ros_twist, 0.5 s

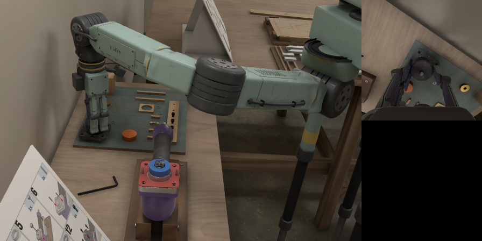R 742 -220 59, 0 0 -100, 18 -98 0, 51. Camera 898 758 666, -32 -79 -52, -94 34 6

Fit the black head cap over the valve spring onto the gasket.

twist: {linear: {x: -0.006, y: 0.046, z: 0.163}, angular: {x: 0.00, y: 0.00, z: 0.19}}
gripper: {position: 0.042}
